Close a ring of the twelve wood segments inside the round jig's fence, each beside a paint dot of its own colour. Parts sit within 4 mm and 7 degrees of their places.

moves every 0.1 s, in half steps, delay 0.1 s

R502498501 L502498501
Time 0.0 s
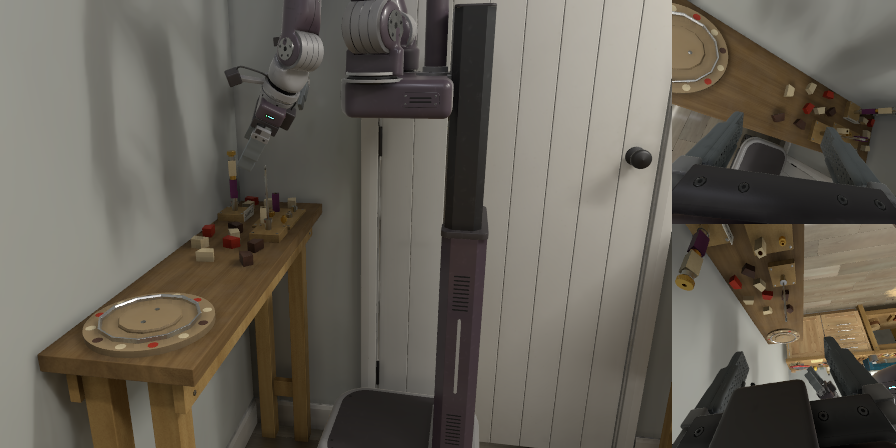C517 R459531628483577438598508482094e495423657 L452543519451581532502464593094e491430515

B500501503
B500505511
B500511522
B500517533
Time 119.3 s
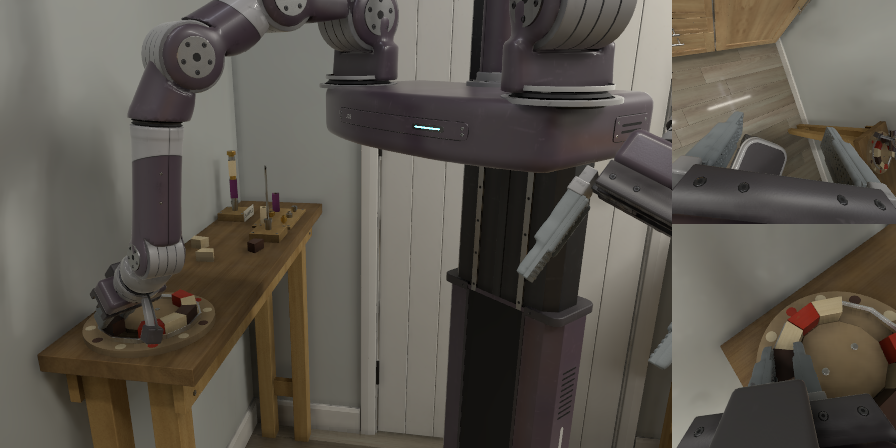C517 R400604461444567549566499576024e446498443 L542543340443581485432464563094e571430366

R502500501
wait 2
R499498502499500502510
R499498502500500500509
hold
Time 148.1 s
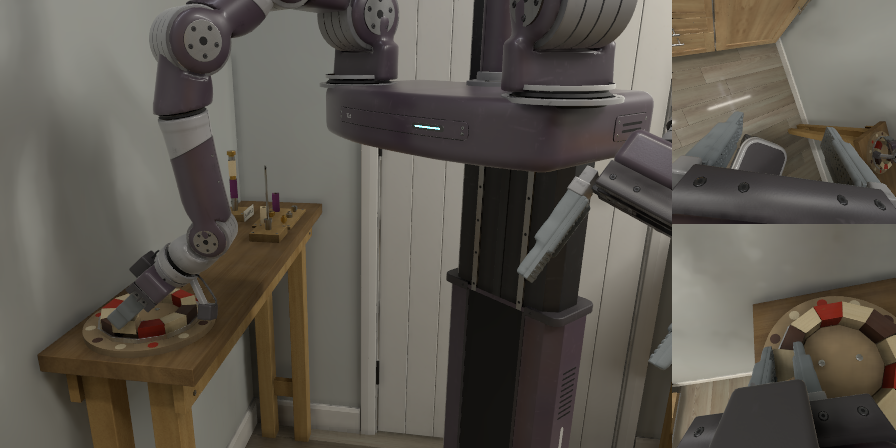C517 R406600456426566515519499598024e448493447 L542543340443581485432464563094e571430367

R501512503
R502508501
R502504501
hold
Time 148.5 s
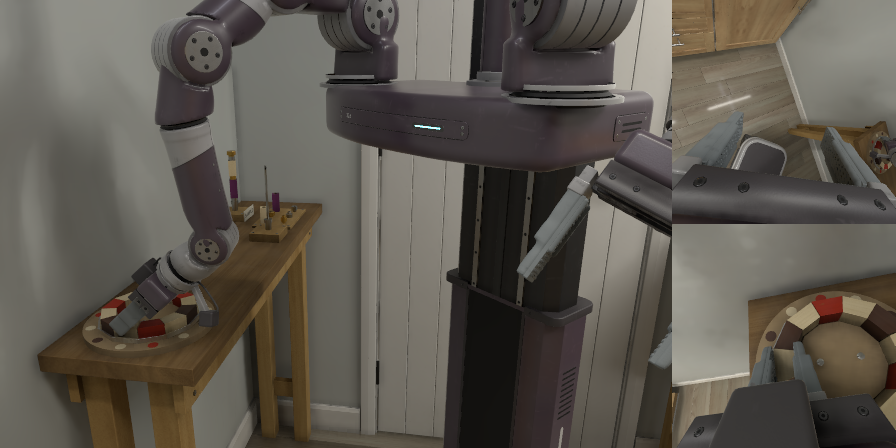C517 R406604456427566515518499598024e448496447 L542543340443581485432464563094e571430367

hold
hold
R501498503499500502510
R501498503499500502509
hold
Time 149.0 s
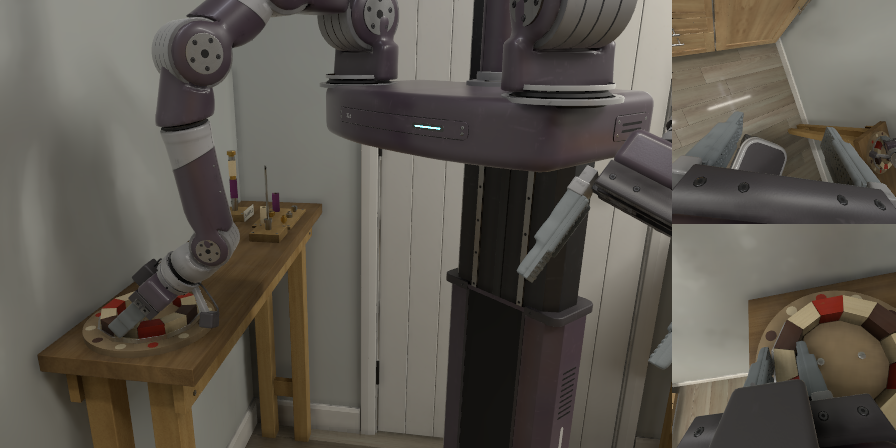C517 R406604456426566514518499598033e448496447 L542543340443581485432464563094e571430367

hold
R504482502500500500511
R506452502
R525432498
R553428492
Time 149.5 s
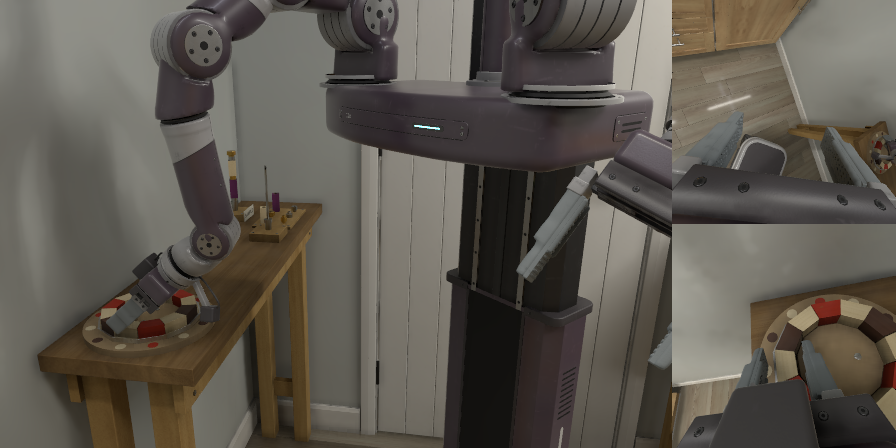C517 R407599456426566514518499598044e448492447 L542543340443581485432464563094e571430367

R575436488
R582450487
R572464490
R553476492500502500500
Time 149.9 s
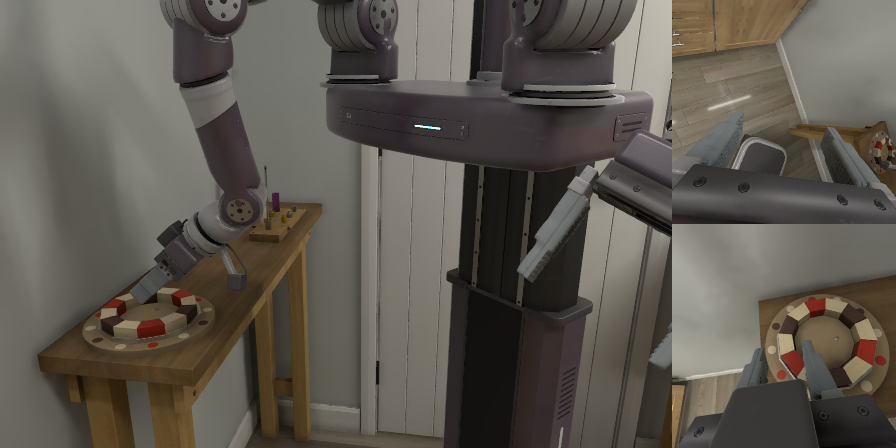C517 R421586453426566514518499598044e457480438 L542543340443581485432464563094e571430367

R534486497
R514494502
hold
hold
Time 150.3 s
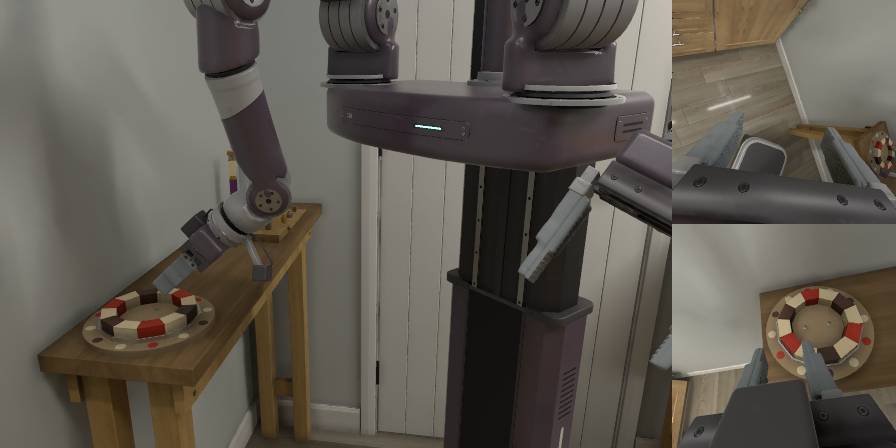C517 R429582452426566514519499598044e463477433 L542543340443581485432464563094e571430367

hold
hold
hold
hold
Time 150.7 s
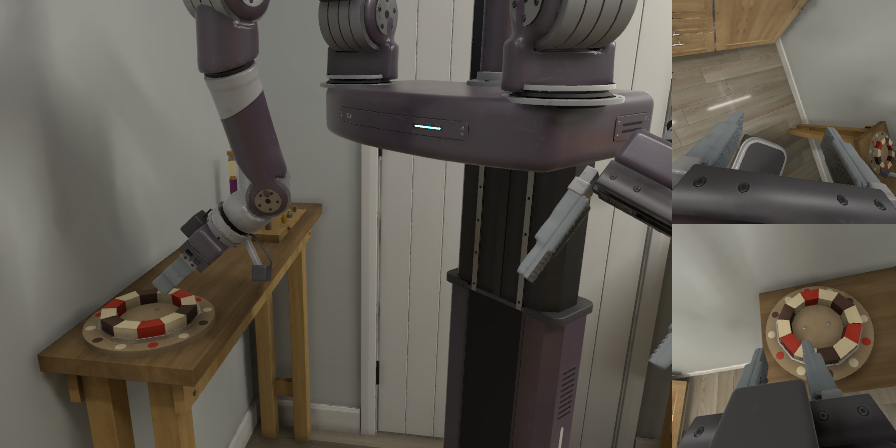C517 R429583452426566515519499598044e463477433 L542543340443581485432464563094e571430367

hold
hold
hold
hold
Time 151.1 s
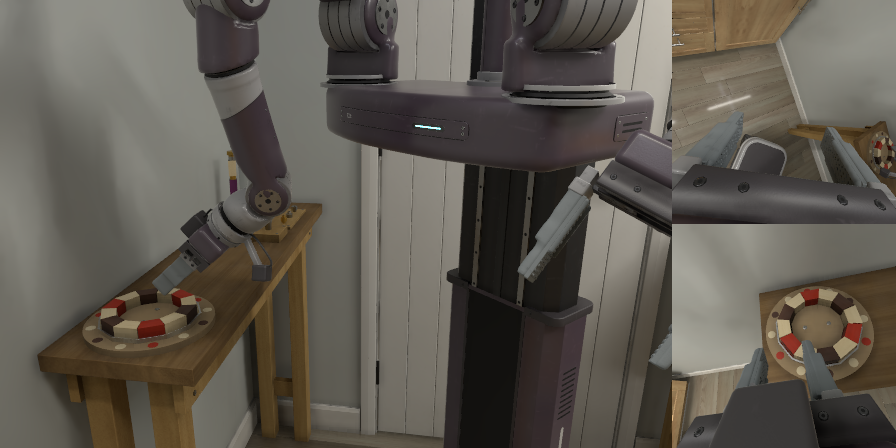C517 R429583452426566515519499598044e463477433 L542543340443581485432464563094e571430367

done
